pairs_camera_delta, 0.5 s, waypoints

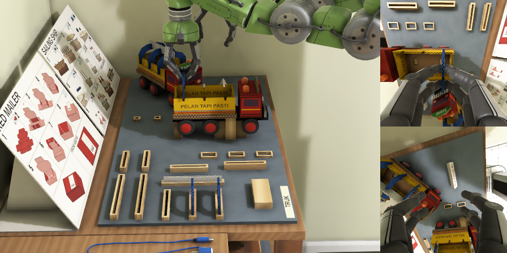R 70 -265 1901, -6 89 46, 97 15 -17, 70, tips 19 -43 147, 18 43 147, -18 43 146, -18 -42 147. L -18 -142 1676, 4 89 46, -100 3 4, 0, tips 19 6 147, 18 -9 146, -18 -8 147, -18 7 146. Base. Camera 833, -3 -89 -46

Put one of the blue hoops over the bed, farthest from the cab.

R: position x=+0 y=+0 z=+0 grip=+1 thumb thumb_x=+0 thumb_y=+0 thumb_z=+0 index index_x=+0 index_y=+0 index_z=+0 middle middle_x=+0 middle_y=+0 middle_z=+0 ring ring_x=+0 ring_y=+0 ring_z=+0 | L: position x=-1 y=+6 z=+4 rotation rx=+0.1 ry=+0.2 rz=-0.3 thumb thumb_x=+0 thumb_y=-16 thumb_z=-8 index index_x=+0 index_y=+22 index_z=-12 middle middle_x=+0 middle_y=+24 middle_z=-13 ring ring_x=+0 ring_y=-23 ring_z=-12 | base forward=+0 left=+0 turn_left=+0.0
